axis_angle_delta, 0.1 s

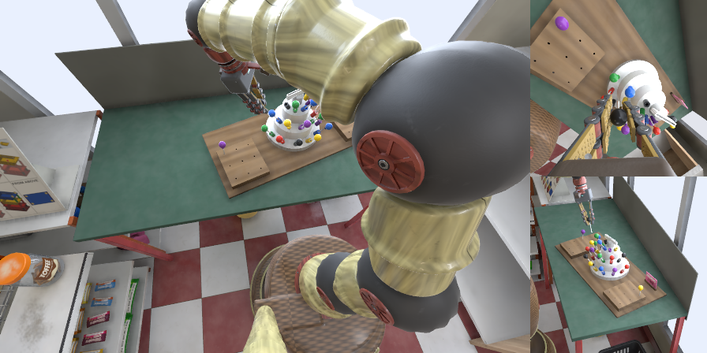R 533 143 248, 17 -35 -92, 89 -36 30, 21. Camera 39 186 717, 47 -5 -88, -11 -99 0

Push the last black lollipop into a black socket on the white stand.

position: 2.6 -2.6 0.8; rotation: -0.48 -0.04 0.88 9.7; gripper: 1.1
